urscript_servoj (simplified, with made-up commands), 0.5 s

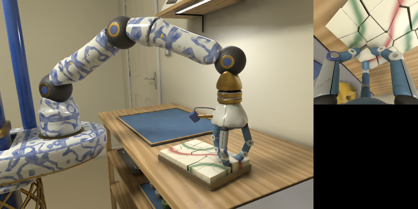R joints 45 54 -7 60 7 66 -85, 458 -457 49, 1 0 -100, 85 53 0, 30, tips 0 -23 146, 20 11 146, -21 11 146. Torso joints 528. Base. Camera 64 -880 310, 40 89 -19, 91 -42 -4
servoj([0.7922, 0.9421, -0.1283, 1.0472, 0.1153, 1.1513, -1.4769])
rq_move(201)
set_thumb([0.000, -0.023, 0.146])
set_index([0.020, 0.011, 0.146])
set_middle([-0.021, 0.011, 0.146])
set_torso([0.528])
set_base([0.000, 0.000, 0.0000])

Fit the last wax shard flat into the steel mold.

servoj([0.7916, 0.9414, -0.1283, 1.0485, 0.1152, 1.1502, -1.4764])
rq_move(193)
set_thumb([0.000, -0.026, 0.146])
set_index([0.022, 0.012, 0.146])
set_middle([-0.022, 0.013, 0.146])
set_base([0.000, 0.000, -0.0001])
